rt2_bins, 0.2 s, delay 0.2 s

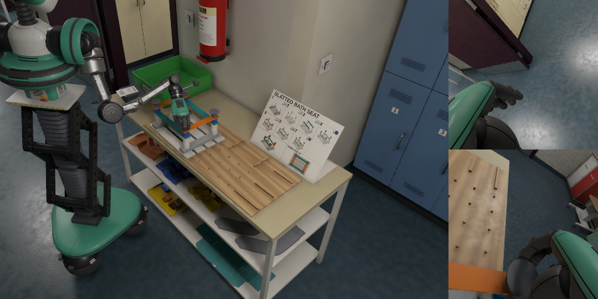R 69 -595 175, 0 0 -100, -89 -46 0, 35, tips 17 18 124, 24 70 124, 6 68 124, -10 43 56, -22 41 51. L 329 378 331, 0 0 -100, -100 -1 0, 96, tips 15 12 123, 21 -106 124, 4 -106 125, -13 -107 122, -28 -104 102. Base. Camera -1293 -977 1220, 76 10 -65, 15 -99 2

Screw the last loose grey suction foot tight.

0 128 128 128 127 128 128 132 127 126 128 128 130 128 128 131 128 128 127 131 128 127 131 128 128 128 128 128 128 0 128 128 128 128 128 128 128 128 128 128 128 128 128 128 128 128 128 128
